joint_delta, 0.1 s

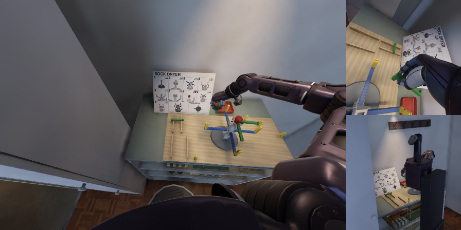R joints 99 71 -118 94 103 -47 -32, 471 -332 231, -11 -18 -98, 66 72 -20, 7, tips 12 30 104, 19 49 105, 4 49 105, -9 36 47, -18 35 43. Torso joints 899. Base. Camera 123 -18 711, 59 -12 -80, -20 -98 0

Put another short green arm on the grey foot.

R500587547456658408190493t502519492i499490496m500492496r500500500l500500500 B500500500
